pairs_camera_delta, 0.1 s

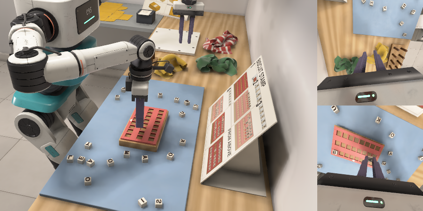R -62 53 953, -5 84 54, 1 54 -84, 17. L 119 -296 1308, -5 84 55, -100 -2 -6, 27. Base. Camera 664, 5 -84 -55

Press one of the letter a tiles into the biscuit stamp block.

R: position x=-2 y=-18 z=+28 rotation rx=+1.1 ry=-16.7 rz=-11.0 grip=-17 | L: position x=+0 y=+0 z=+1 | base forward=+0 left=+0 turn_left=+0.0
